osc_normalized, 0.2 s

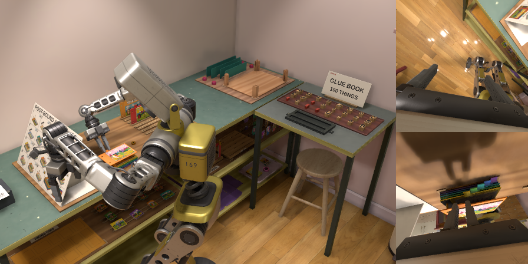R 447 -173 76, -56 33 -76, -51 -86 0, 16. L 271 379 329, 0 0 -100, 0 -100 0, 110. Base. Camera -422 1243 1185, 23 -81 -54, -96 -27 -1

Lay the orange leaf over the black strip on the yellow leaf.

[-0.003, 0.005, -0.069, 0.000, 0.000, 0.000, 0.74, 0.000, 0.000, 0.000, 0.000, 0.000, 0.000, -1.00, 0.000, 0.000, 0.000]
